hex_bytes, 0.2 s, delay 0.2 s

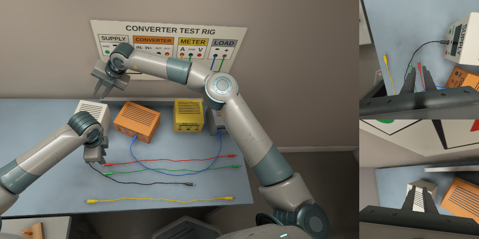R -257 762 560, -48 88 2, 87 48 -13, 23. L -218 844 311, 0 100 0, -10 0 99, 23. Base. Camera 931, 9 85 51, 99 -10 0

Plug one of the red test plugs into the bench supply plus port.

800800800800800800D178057FF80E800800800D17800800800
